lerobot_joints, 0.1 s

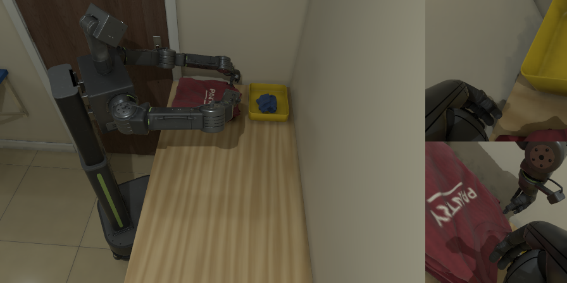R joints 95 31 -119 87 105 -23 -13, 576 -54 123, 4 6 -100, 51 85 8, 36, tips 13 15 104, 18 63 105, 3 64 105, -10 64 102, -23 65 92. L joints 68 8 -67 37 28 -65 66, 722 162 75, 0 0 -100, -87 -50 1, 44, tips 13 -11 104, 18 -67 106, 3 -68 105, -11 -68 103, -23 -70 92. Torso joints 748. Base. Camera 0 -1111 1265, 27 59 -76, 91 -41 1
{"right_j1.pos": 95.4, "right_j2.pos": 31.3, "right_j3.pos": -119.3, "right_j4.pos": 87.3, "right_j5.pos": 105.3, "right_j6.pos": -22.8, "right_j7.pos": -12.5, "right_grip.pos": 44, "right_thumb_x.pos": 12.7, "right_thumb_y.pos": 15.3, "right_thumb_z.pos": 104.4, "right_index_x.pos": 17.8, "right_index_y.pos": 63.4, "right_index_z.pos": 105.2, "right_middle_x.pos": 3.4, "right_middle_y.pos": 63.6, "right_middle_z.pos": 105.2, "right_ring_x.pos": -10.5, "right_ring_y.pos": 63.6, "right_ring_z.pos": 102.0, "right_little_x.pos": -23.0, "right_little_y.pos": 65.3, "right_little_z.pos": 91.9, "left_j1.pos": 67.6, "left_j2.pos": 8.4, "left_j3.pos": -67.2, "left_j4.pos": 37.2, "left_j5.pos": 28.3, "left_j6.pos": -64.7, "left_j7.pos": 65.6, "left_grip.pos": 54, "left_thumb_x.pos": 12.8, "left_thumb_y.pos": -11.0, "left_thumb_z.pos": 104.4, "left_index_x.pos": 17.7, "left_index_y.pos": -67.1, "left_index_z.pos": 105.6, "left_middle_x.pos": 3.2, "left_middle_y.pos": -67.6, "left_middle_z.pos": 105.4, "left_ring_x.pos": -10.7, "left_ring_y.pos": -68.0, "left_ring_z.pos": 102.6, "left_little_x.pos": -22.8, "left_little_y.pos": -69.6, "left_little_z.pos": 91.7, "t1.pos": 748.1, "forward.pos": 0.0, "left.pos": 0.0, "turn_left.pos": 0.0}

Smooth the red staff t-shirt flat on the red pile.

{"right_j1.pos": 95.4, "right_j2.pos": 31.3, "right_j3.pos": -119.3, "right_j4.pos": 87.3, "right_j5.pos": 105.3, "right_j6.pos": -22.8, "right_j7.pos": -12.6, "right_grip.pos": 44, "right_thumb_x.pos": 12.6, "right_thumb_y.pos": 14.8, "right_thumb_z.pos": 104.4, "right_index_x.pos": 17.9, "right_index_y.pos": 63.2, "right_index_z.pos": 105.2, "right_middle_x.pos": 3.3, "right_middle_y.pos": 63.7, "right_middle_z.pos": 105.7, "right_ring_x.pos": -10.5, "right_ring_y.pos": 63.7, "right_ring_z.pos": 101.9, "right_little_x.pos": -23.4, "right_little_y.pos": 65.5, "right_little_z.pos": 91.9, "left_j1.pos": 67.6, "left_j2.pos": 5.6, "left_j3.pos": -66.8, "left_j4.pos": 31.1, "left_j5.pos": 28.7, "left_j6.pos": -62.0, "left_j7.pos": 64.3, "left_grip.pos": 54, "left_thumb_x.pos": 13.0, "left_thumb_y.pos": -10.7, "left_thumb_z.pos": 104.4, "left_index_x.pos": 17.7, "left_index_y.pos": -67.2, "left_index_z.pos": 105.5, "left_middle_x.pos": 3.2, "left_middle_y.pos": -67.4, "left_middle_z.pos": 105.4, "left_ring_x.pos": -10.7, "left_ring_y.pos": -67.8, "left_ring_z.pos": 102.6, "left_little_x.pos": -22.8, "left_little_y.pos": -69.6, "left_little_z.pos": 91.7, "t1.pos": 748.1, "forward.pos": 0.0, "left.pos": 0.0, "turn_left.pos": 0.0}
